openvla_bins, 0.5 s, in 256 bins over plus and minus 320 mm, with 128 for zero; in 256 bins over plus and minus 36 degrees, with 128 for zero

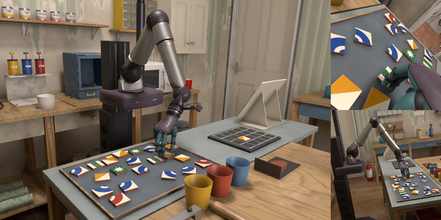R 6 157 1062, -3 97 23, -60 17 -78, 55, tips 15 12 125, 24 82 126, 6 82 125, -10 41 66, -21 39 60. Base. Camera 1311, 3 -97 -24

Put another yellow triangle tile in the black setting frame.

128 134 129 128 128 128 114 128 131 128 128 125 128 128 125 128 128 128 129 128 128 128 128 128 128
